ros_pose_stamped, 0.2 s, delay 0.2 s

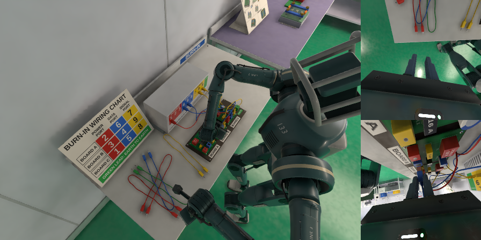R 312 -123 89, -32 -72 -62, 91 -41 0, 13. L 382 375 228, 7 -5 -100, -64 -77 -1, 22. Base. Camera 400 536 1055, 12 -55 -82, -98 -22 1
right_pose: {position: {x: 0.3116, y: -0.1234, z: 0.0889}, orientation: {x: 0.755, y: 0.489, z: -0.366, w: 0.238}}
right_gripper: {position: 0.0129}
left_pose: {position: {x: 0.3820, y: 0.3746, z: 0.2284}, orientation: {x: 0.940, y: -0.337, z: 0.040, w: 0.011}}
left_gripper: {position: 0.0223}
base: {forward: 0.0000, left: 0.0000, turn_left: 0.000}

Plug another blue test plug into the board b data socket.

right_pose: {position: {x: 0.3122, y: -0.1233, z: 0.0793}, orientation: {x: 0.755, y: 0.489, z: -0.365, w: 0.239}}
right_gripper: {position: 0.0000}
left_pose: {position: {x: 0.3819, y: 0.3746, z: 0.2284}, orientation: {x: 0.940, y: -0.337, z: 0.040, w: 0.011}}
base: {forward: 0.0001, left: 0.0000, turn_left: 0.000}
